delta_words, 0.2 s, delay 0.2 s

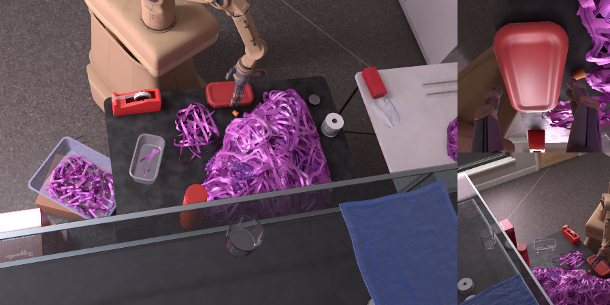R 209 1403 919, -20 98 -4, 21 0 -98, 97, tips 0 -55 125, 10 55 125, -10 56 125. Camera 1445, 13 89 43, 99 -14 0

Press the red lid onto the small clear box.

R down 22 away 1 tipaway 0 open 8t500495497i500504498m500503498
